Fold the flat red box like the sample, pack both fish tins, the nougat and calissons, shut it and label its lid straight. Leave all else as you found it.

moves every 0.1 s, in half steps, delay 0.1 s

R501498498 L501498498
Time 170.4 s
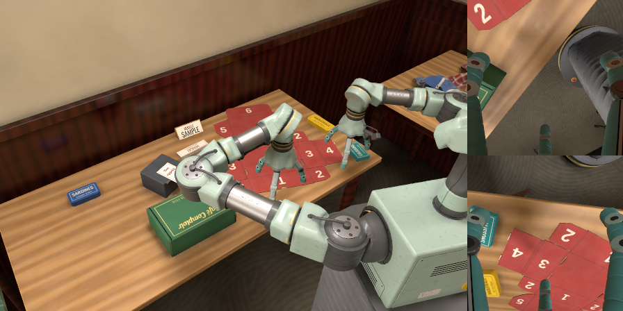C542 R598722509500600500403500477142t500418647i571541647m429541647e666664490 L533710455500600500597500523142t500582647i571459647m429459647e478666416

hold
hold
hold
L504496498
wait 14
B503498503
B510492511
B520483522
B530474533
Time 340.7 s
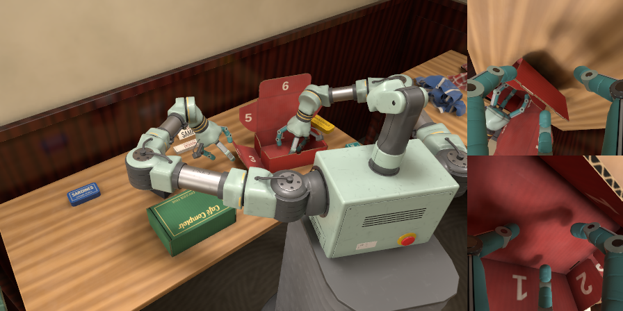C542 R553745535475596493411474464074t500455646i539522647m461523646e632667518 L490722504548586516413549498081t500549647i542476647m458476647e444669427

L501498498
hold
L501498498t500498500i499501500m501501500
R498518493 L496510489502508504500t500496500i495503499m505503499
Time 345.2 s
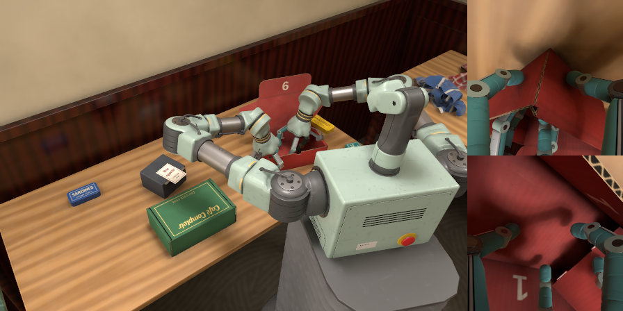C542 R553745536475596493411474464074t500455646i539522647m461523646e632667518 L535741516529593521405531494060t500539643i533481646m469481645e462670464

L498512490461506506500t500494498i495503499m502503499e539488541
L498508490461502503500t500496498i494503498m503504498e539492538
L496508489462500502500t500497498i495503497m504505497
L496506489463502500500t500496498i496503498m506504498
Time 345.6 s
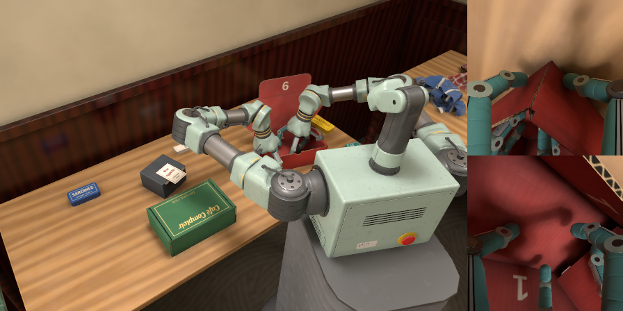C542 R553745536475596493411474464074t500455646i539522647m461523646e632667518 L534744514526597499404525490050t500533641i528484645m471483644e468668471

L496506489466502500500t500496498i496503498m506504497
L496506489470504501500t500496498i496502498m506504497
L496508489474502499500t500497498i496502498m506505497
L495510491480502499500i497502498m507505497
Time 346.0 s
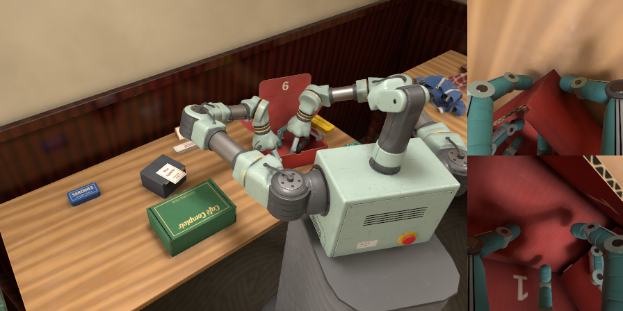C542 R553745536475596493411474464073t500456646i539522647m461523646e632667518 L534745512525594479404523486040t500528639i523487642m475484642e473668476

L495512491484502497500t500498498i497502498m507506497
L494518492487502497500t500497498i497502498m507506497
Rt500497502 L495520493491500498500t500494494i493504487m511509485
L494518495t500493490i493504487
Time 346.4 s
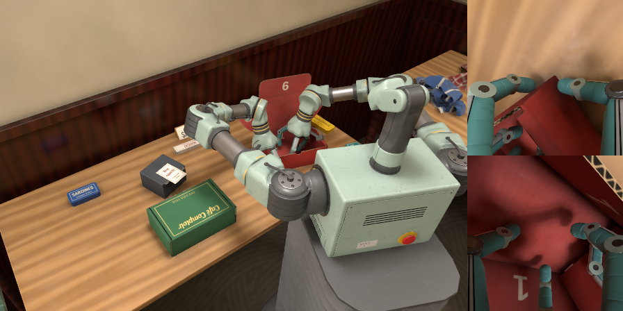C542 R553745536474596493411474464073t500456646i539522647m461523646e632667518 L534747511527591469404523485033t500525636i519489639m478484640e476670478

L495510496t500489490i490506486m512510485
Lt500490494i491505491m509509492
L497498500500500500500i491506493
Lt500490495i491507493
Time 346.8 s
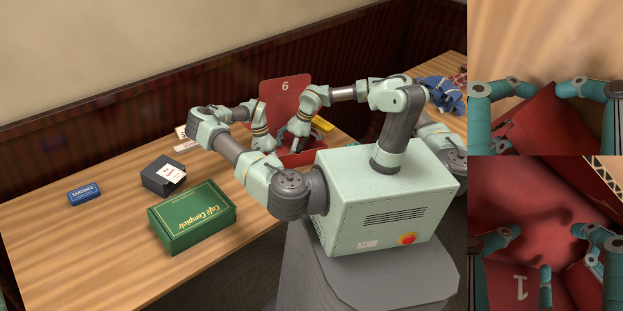C542 R553745536474596493411474464073t500456647i539522647m461523646e632667518 L533749510527591467404523485026t500522630i517489631m484487630e476672478

Rt500496501
Lt500491496i494507495m505507497
L497498500t500488494i489509492m509509494
L494498500t500487493i489510491m510510493
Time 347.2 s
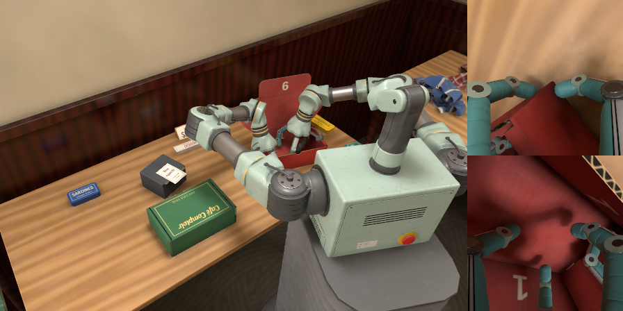C542 R553745536474596493411474464074t500456647i539522647m461523646e632667518 L533749510527591467404523485026t500522631i517489631m484487630e476672478

L493500499t500483491i485511489m514512491
L493498499
L493498499500502500500
L493498499
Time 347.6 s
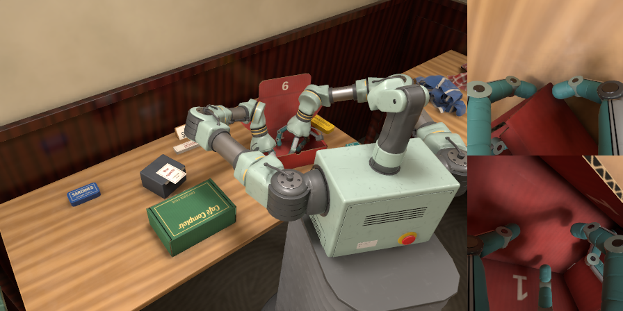C542 R553745536474596493411474464074t500456646i539522647m461523646e632667518 L532749510526591467404523485022t500518630i517489631m486488631e476672478

L494502498496502499500i485512488m512510492
L497506495493500496500
L498510493488500495500
L499514492487500494500
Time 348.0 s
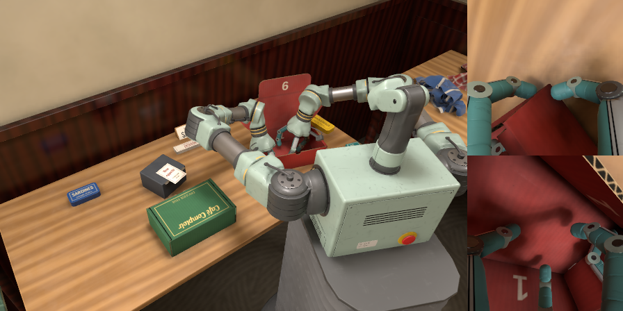C542 R553745536474596493411474464073t500456646i539522647m461523646e632667518 L532750509526590465404522486019t500517630i516490631m487489631e476672478

Rt500495501 L501518490485500493500i486512488m510508492
L502522488482500493500
L502526488481500492500t500489494i486509488m512510488
L502532486478500489500
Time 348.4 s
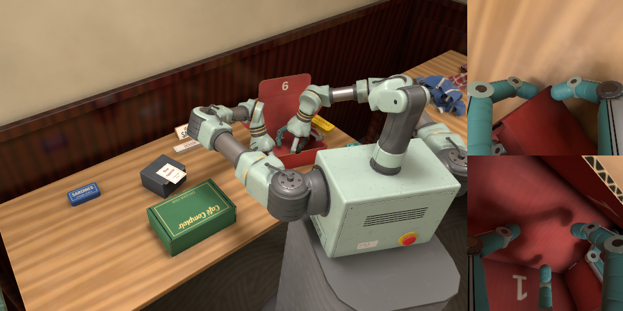C542 R553745535474596493411473463073t500456646i539522647m461523646e632667518 L532750509526588461404523486017t500517629i515491630m487491631e477672479

L502534486478500489500
hold
Rt500495502
Lm507505494
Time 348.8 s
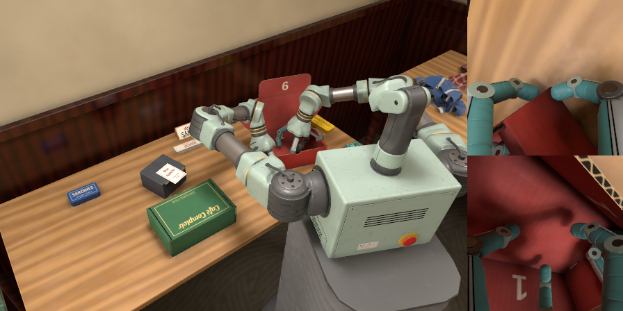C542 R553745535474596493411473463074t500456646i539522647m461523646e632668518 L532750508527587459404523486012t500517629i513491630m492494627e479673480

hold
hold
hold
hold
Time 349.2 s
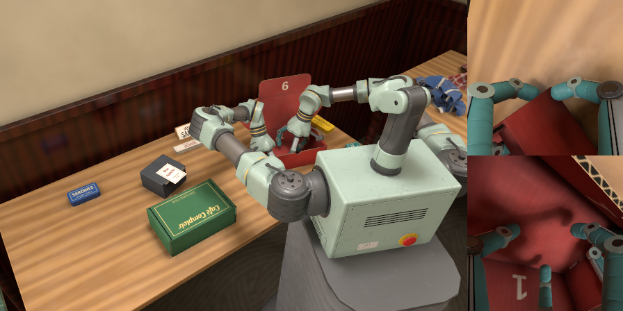C542 R553745535474596493411473463074t500456647i539522647m461523646e632668518 L532750508527587459404523486012t500517629i513491629m493494626e479673480

hold
L500534487482498493500t500491496i490508492m504505496
L500536487481496495500t500493497i493506494m501503498
Rt500495501 Lt500494498i495505495m499502499
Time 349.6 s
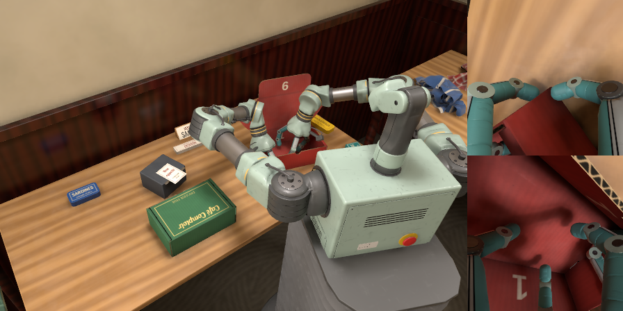C542 R553745535474596493411473463073t500456647i539522647m461523646e632668518 L532750508527587459404523486012t500517629i513491630m493494626e479673480

Lt500496499i496504496m498501500
Li497503497m497500501
L500536487482500493500t500497500i498502498m497500501
Lm497499501
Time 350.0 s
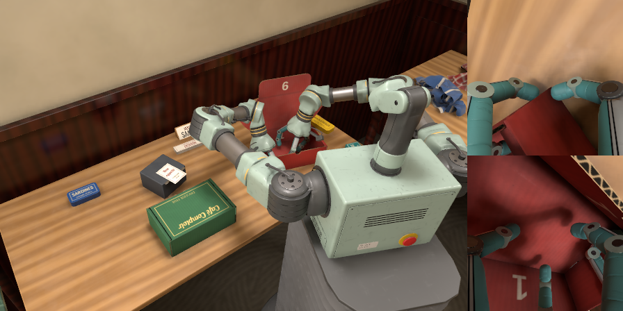C542 R553745535474596493411473463074t500456646i539522647m461523646e632668518 L532750508527587459404522484014t500517629i514491630m491494627e479673480

Lt500498500
Li498502499m498499501
R499500502500500500500 L499534486
hold
Lt500495499i496503498m502502500
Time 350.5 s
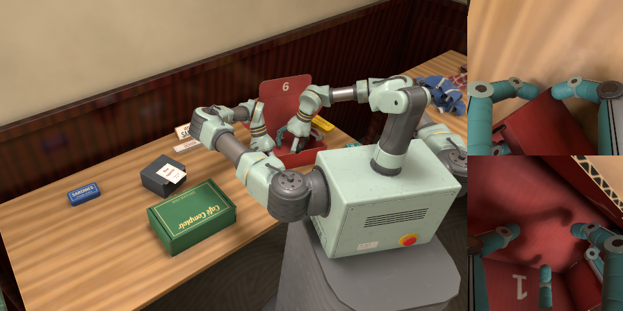C542 R553745535474596494411474463073t500456647i539522647m461523646e632668518 L532750509527587459404522484016t500517630i514491630m488493628e479673480

hold
Lt500495499
R500500500500500500500
hold
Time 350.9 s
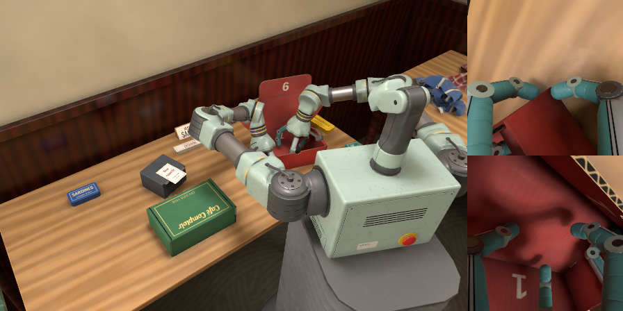C542 R553744535474596494411474463074t500454647i539522647m461523646e632667518 L532750508527587459404522485014t500517630i514492630m489494628e479673480

hold
Rt500497500
Rt500498500
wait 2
Rt500499500
Rt500497499i502501500m498501500
Rt500495499i503502500m497502500 L499530489490500497500t500498499i498501499
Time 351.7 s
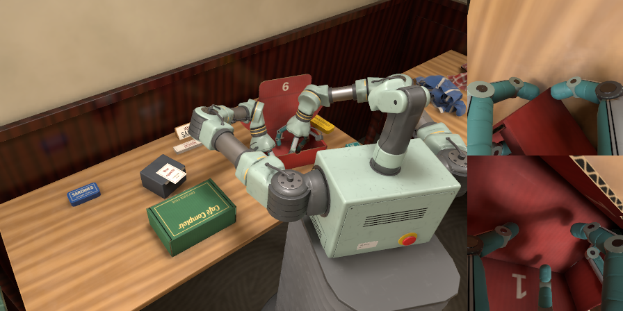C542 R553744535475597494411474463075t500454647i539522647m461523646e631667518 L532750508527587459404522485014t500517631i514492630m489494628e479673480

L499522492501498498500t500501500i501500500m499500500
Rt500496500i502501500m498501500 L498514496512498502500t500502500i502499500m498499500
R500498500 L498504496520498504500t500503500i502498500m497498500
L498494499527498505500t500504500i502498500m495498501
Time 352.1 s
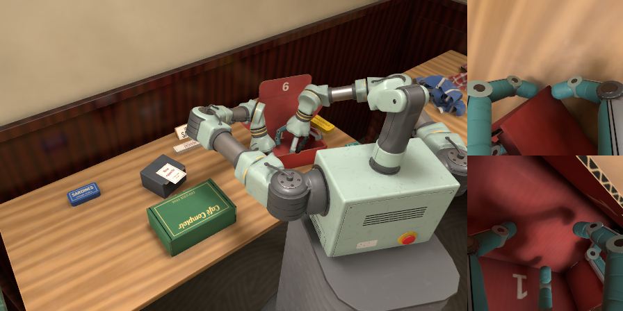C542 R553745536475597494411474463081t500451646i542524647m458524646e632667518 L532751509525590465403521486017t500518631i517491631m489493628e477672479

L500484500532498506500t500510502i508495501m488493503
R502492494498500506500 L500468503529496506500t500514505i516491510m480489510
R505484491496500507500t500498501 L502452501522498505500t500517512i519489515m481489515
R506462492t500500501 L503436500517498504500t500517513
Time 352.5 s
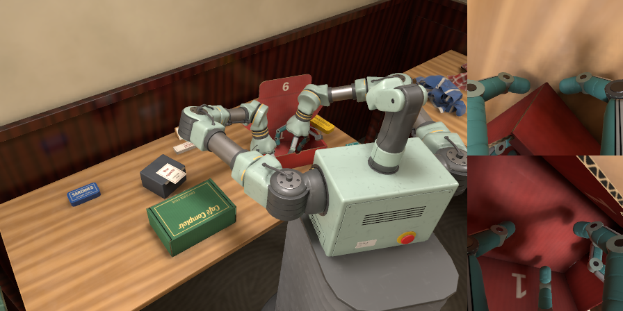C542 R552744536474596493411473463083t500449646i542524647m458524646e632667518 L531748510521596481403519488046t500531635i528483637m474485635e472669475

R505436494497500503500t500502500 L504422498515498504500t500511509i507496506m491495508
R503412497t500503500 L503410497517498504500
R501402496 L500400497519498505500t500502501
R503404497 L488398493519494508500t500501500
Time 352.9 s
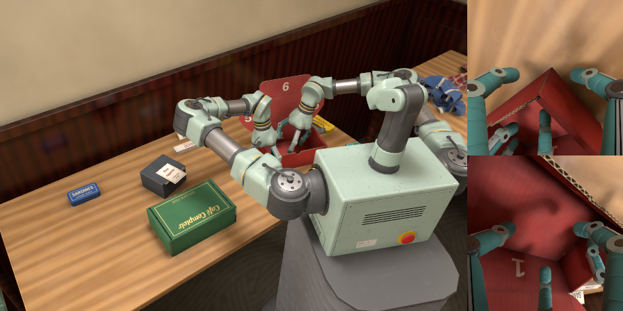C542 R553734535472596492412471464081t500450647i542524647m458524646e635662518 L531735511519598491402518489073t500544647i539477646m462478646e469661472

R503412497 L476400488514490512500
R503436497 L451406477508480515500
R501464498 L428412468505470519500e471434444
L407418458500462521500e466436432
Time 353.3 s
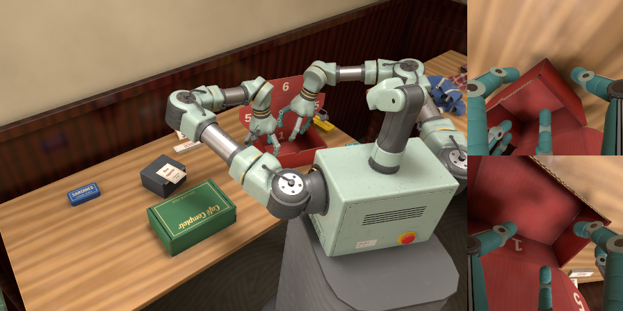C542 R553720535472596492412471464081t500451647i542524647m458524646e636653517 L526719509513599500402512483074t500545647i539477646m461478646e466651466

L400420455499458523500
L398422454498456522500
R503498497 L398422454499456523500
L398422456499456523500
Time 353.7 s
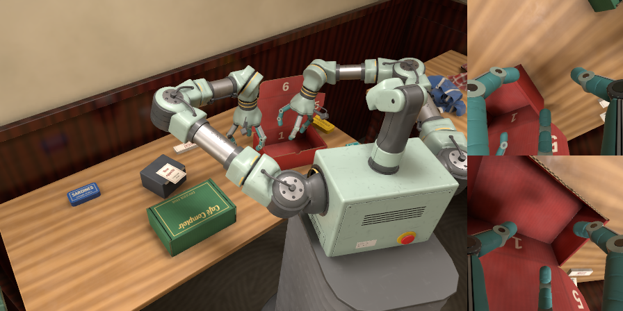C542 R553720535472596492411471464081t500451647i542524647m458524646e636652517 L508706501500600501409501459074t500545647i539477646m461478646e459640453

L397424455498456524500
L395428454498456524500
L391436453498456524500
L386448452498454524500
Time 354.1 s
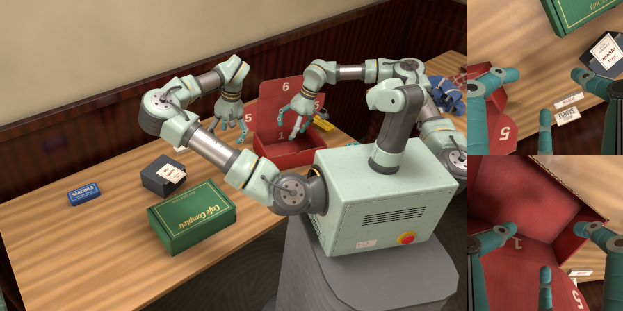C542 R553720535472596492411471464081t500451647i542524647m458524646e636652517 L490694494487599499423489438074t500545647i539477646m461478646e455634440

L382458451497452526500
L381470449498450527500
L379476448497448529500
L379482448497450529500e484512457
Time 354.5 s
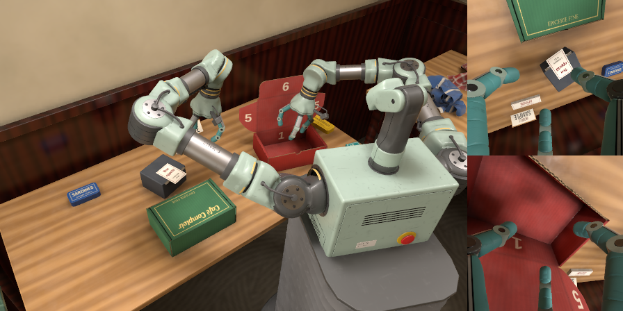C542 R553720535472596492411471464081t500451647i542524647m458524646e636652517 L470687485475596493445479419074t500545647i539477646m461478646e452631429

L381484449498450527500e484516463
L390486454499454526500
L398486459498458524500
L415488465498466522500
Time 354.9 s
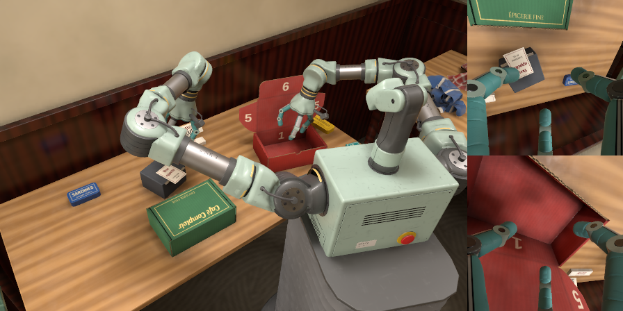C542 R553720535472596492411471464081t500451647i542524647m458524646e636652517 L450685477465592483473473408074t500545647i539477646m461478646e449633421

L431488471499472517500
L454492480498480512500
L476494488
hold
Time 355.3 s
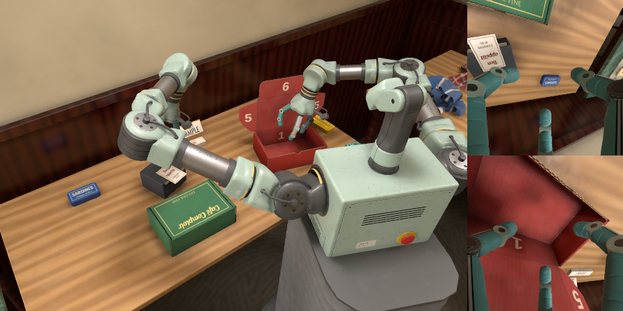C542 R553720535472596492411471464081t500451647i542524647m458524646e636652517 L438684472460589476491470405074t500545647i539477646m461478646e449633417

hold
hold
R527492486
R553488474
R586482460
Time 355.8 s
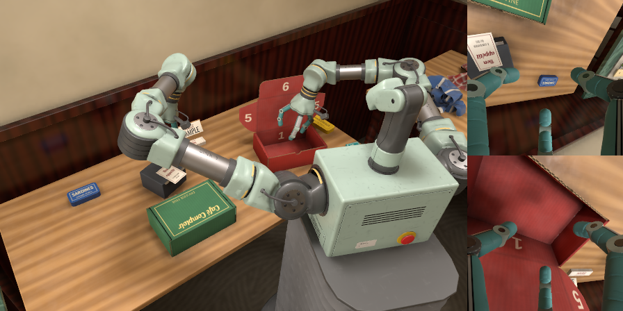C542 R553720534472596492411471464081t500451647i542524647m458524646e636652517 L438684472460588475492470405074t500545647i539477646m461478646e449633417

R604480451
R611478449
R606480451 L503496497
R593482455
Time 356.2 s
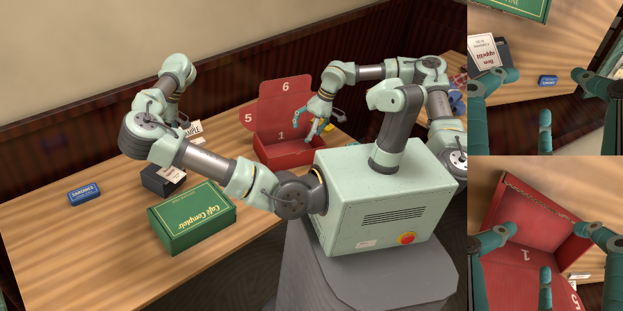C542 R569717528472596492412471464081t500451647i542524647m458524646e653649515 L438684472460588475492470405074t500545647i539477646m461478646e449633417

R576486462
R550488474
R527494486
hold
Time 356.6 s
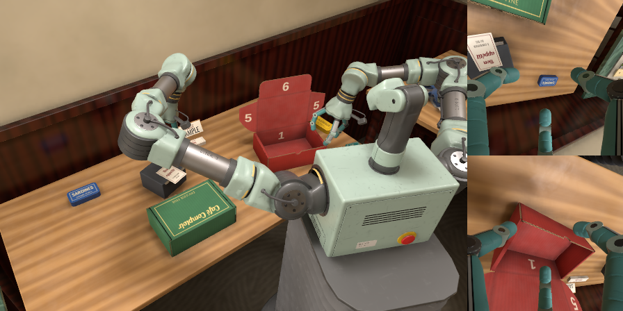C542 R582715521472596492412471464081t500451647i542524647m458524646e667647512 L438684472460588475492470405074t500545647i539477646m461478646e449633417

hold
hold
hold
R503492497 L503492497
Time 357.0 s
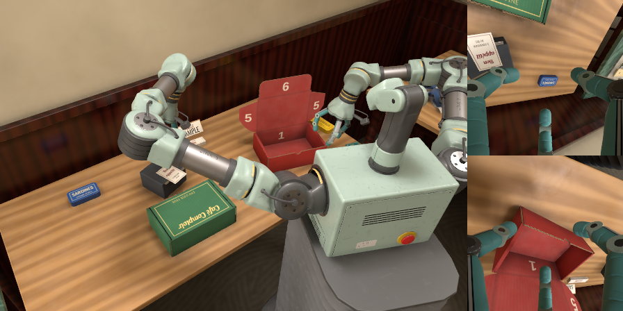C542 R583715521472596492411471464081t500451647i542524647m458524646e668647511 L438684472460588475492470405074t500545647i539477646m461478646e449633417

R503480497e497480500 L503478497e500482506
R501462498e497462500 L503460497e500464506
R501448498e497448500 L504446498502500501500e500450506
R501446498e497450503 L504446498e500448506
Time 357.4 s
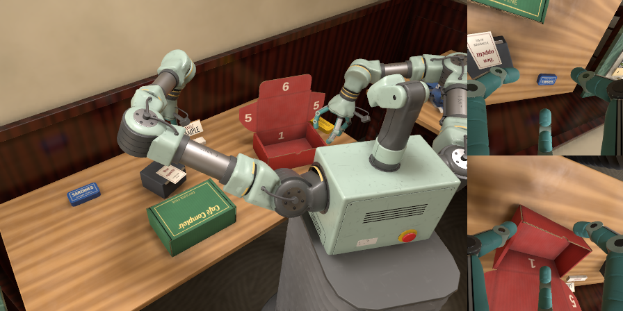C542 R583711521472596492411471464081t500451647i542524647m458524646e668645511 L438680472460588475492470405074t500545647i539477646m461478646e449630417

R501458498e499462502 L503458497e499460507
Re497482503
R503492500 L501490498
hold
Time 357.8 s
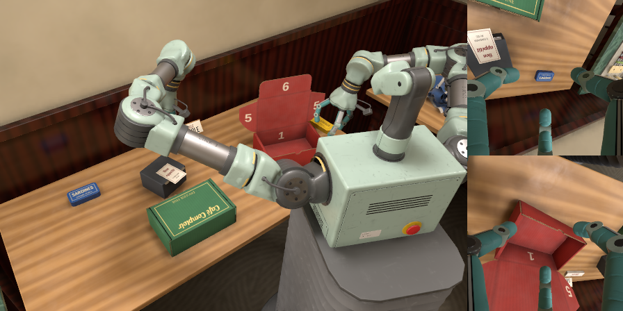C542 R583705521472596492411471464081t500451647i542524647m458524646e668637511 L438674472459588476492470405074t500545647i539477646m461478646e449623417

hold
hold
R503496497
B498504497
B492512489
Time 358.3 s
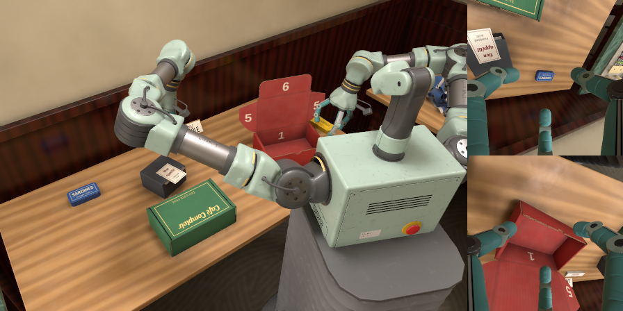C542 R583705521472596492411471464081t500451647i542524647m458524646e668637511 L438674472459588476492470405074t500545647i539477646m461478646e449623417

B485523478
B478534468
B472543461
B468550455
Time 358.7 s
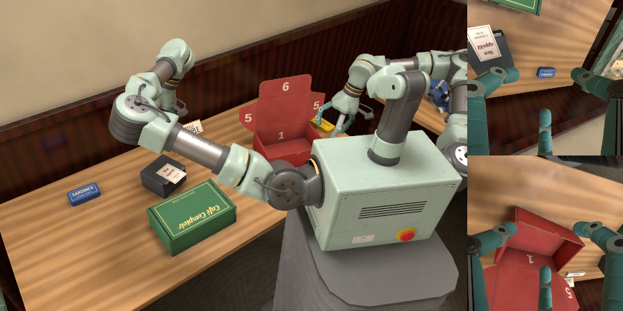C542 R584705515471595493410470469081t500451647i542524647m458524646e667637500 L436673474458588478487470406074t500545647i539477646m461478646e443623417

B466555451
B465556449
B466555449
B469551453
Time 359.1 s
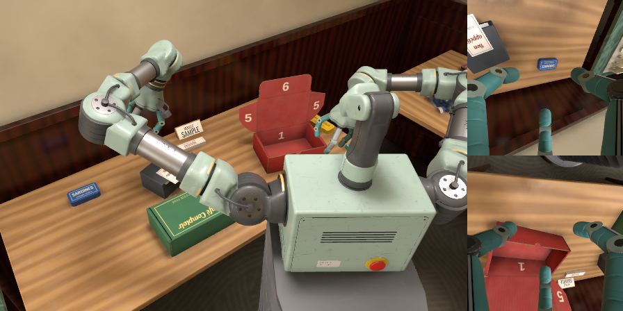C542 R578704496471596497406471481081t500451647i542524647m458524646e659637471 L426674476456588484474470408074t500545647i539477646m461478646e426623420

B472545458
B476537466
B482527475
B490516485
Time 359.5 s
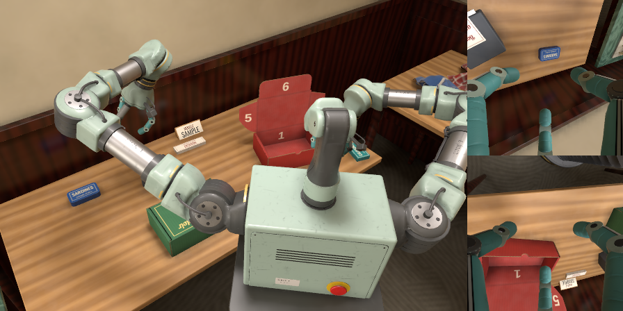C542 R572704482471596501405471493081t500451647i542524647m458524646e650637446 L418674481454588490463470412074t500545647i539477646m461478646e413623425

hold
hold
hold
hold
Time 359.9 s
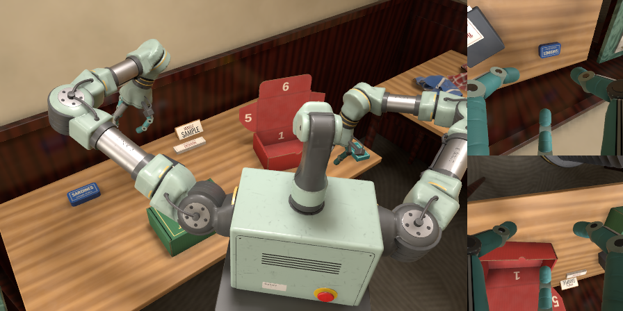C542 R571705479471596502404471496081t500451647i542524647m458524646e648638441 L418674482454588491460470413074t500545647i539477646m461478646e410623427

hold
hold
hold
hold
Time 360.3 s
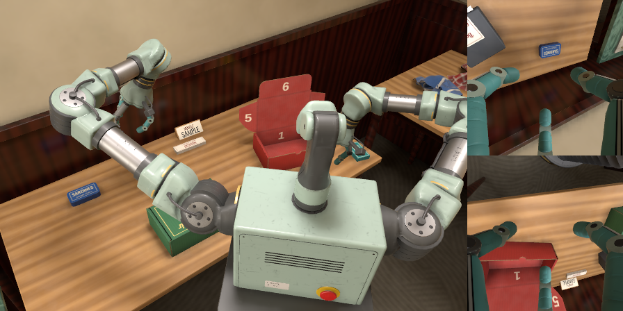C542 R571704479471596502404471496081t500451647i542524647m458524646e648637441 L417674482454588491460470413074t500545647i539477646m461478646e410623426

hold
hold
hold
hold
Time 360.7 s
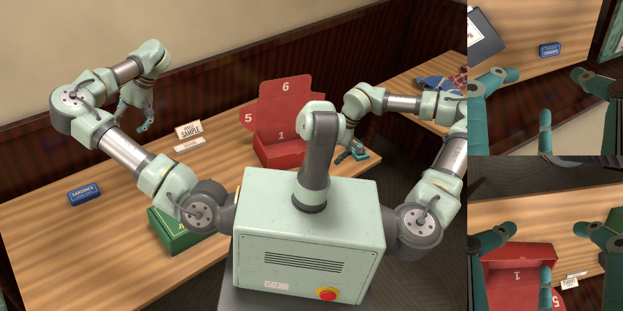C542 R571705479471596501404471496081t500451647i542524647m458524646e648637441 L418674482454588491460470413074t500545647i539477646m461478646e410623426

L483516496507488495500t500502500i502499500m498499500
L463536498512474489500t500510500i509495500m491495500
L437560497520460483500t500518500i516491500m484490500
L423574495522450480500t500518500i516491500m484490500
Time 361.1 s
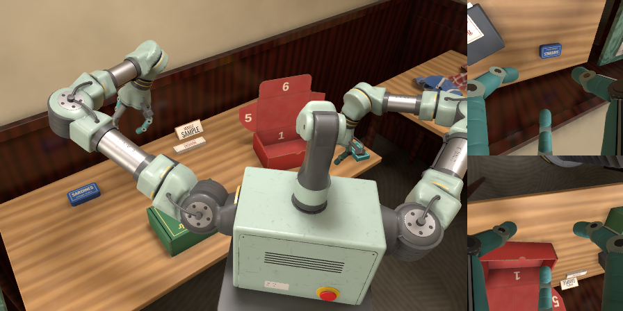C542 R571705479471596502404471496081t500451647i542524647m458524646e647637441 L415676482456589491465473410080t500548647i541476646m459476647e408626425

L413584495525444477500m489494500e454608464
L409588494526440475500e460610461
L406592494525440477500e468600463
L404592493522442477500
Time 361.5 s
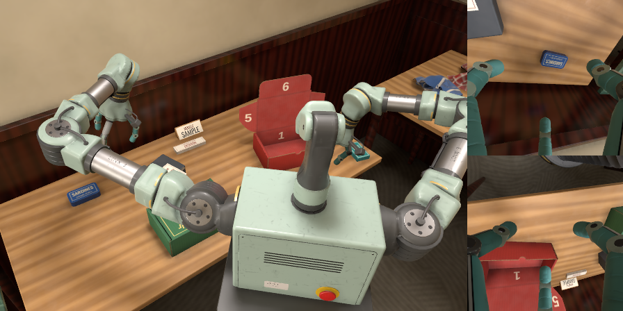C542 R571705479471596502404471496081t500451647i542524647m458524646e648637441 L402690482471595492491489401115t500566647i557467647m443467647e400643419

L406592494516444477500
L407588495514446478500
L413584495512450479500
L420576496513454482500
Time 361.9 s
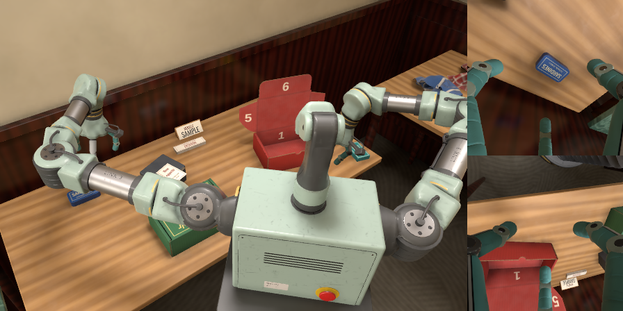C542 R571705479471596502404471496081t500451647i542524647m458524646e648637441 L386707482487599495524498403116t500566647i557467647m443467647e397654414

L431566495510462485500
L444554495507468488500
L464534496505480491500
hold
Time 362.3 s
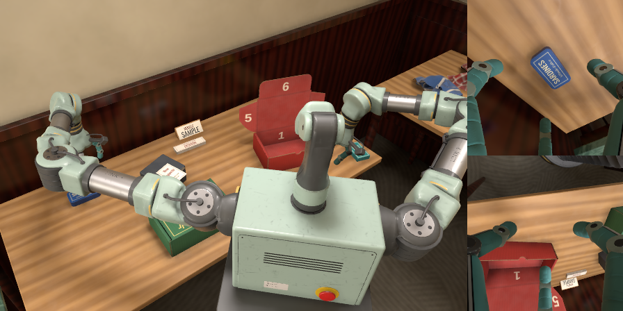C542 R571705479471596502404471496081t500451647i542524647m458524646e648637441 L374719481498600499547500412116t500566647i557467647m443467647e397656415

hold
hold
hold
hold
hold
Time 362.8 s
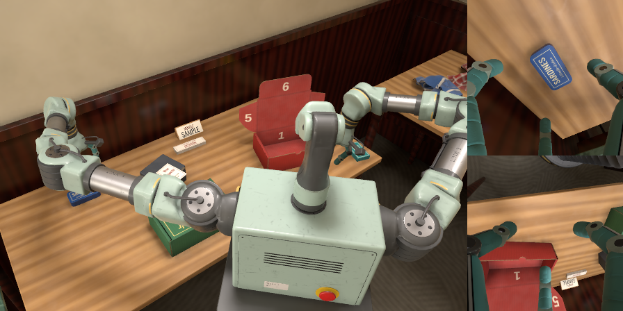C542 R571705479471596502404471496081t500451647i542524647m458524646e648637441 L371722481500600500551500414116t500566647i557467647m443467647e397656416

L503494497
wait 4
Lt500503500i503499500m498498500
Lt500508501i507496501m493496501
Lt500511500i511494500m489494500
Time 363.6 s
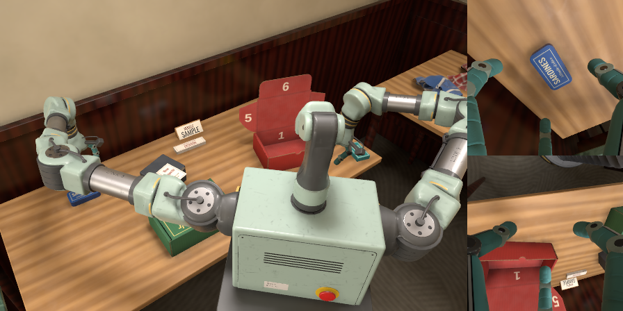C542 R571705479471596502404471496081t500451647i542524647m458524646e648637441 L372721481500600500550500414120t500568647i559466647m441466647e397656415

Lt500509500i510494500m490494500
Lt500506499m494496499
Lt500505500i503498500
Lt500503500
